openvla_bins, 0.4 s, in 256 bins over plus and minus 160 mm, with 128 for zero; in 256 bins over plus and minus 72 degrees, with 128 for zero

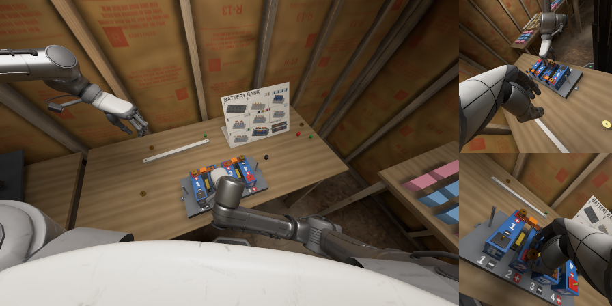R -51 147 668, 0 57 82, -34 -77 54, 26, tips 15 30 134, 27 72 135, 6 71 134, -11 46 60. L -357 -80 576, 1 57 82, -100 -5 4, 28, tips 15 -29 134, 26 -73 136, 7 -72 135, -11 -43 71. Base. Head 5 55. Camera 761, 0 -57 -82

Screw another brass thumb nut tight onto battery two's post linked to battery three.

127 122 120 128 100 87 68 128 127 128 127 128 128 128 129 128 128 126 136 128 128 128 128 128 128 68 128 128 128 128 128 128 128 128 128 128 128 128 128 128 128 128 128
